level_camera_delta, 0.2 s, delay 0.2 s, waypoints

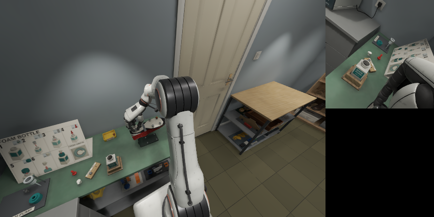R -189 623 512, -5 100 -4, -89 -6 -45, 1, tips 21 49 176, 23 80 178, 9 62 101, -14 57 90, -30 56 81. Base. Camera 835, 0 65 76, 100 0 0

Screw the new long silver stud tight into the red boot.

R500500500501573500499t502518494i503482493m500500493r500501494l500502495 B500500500
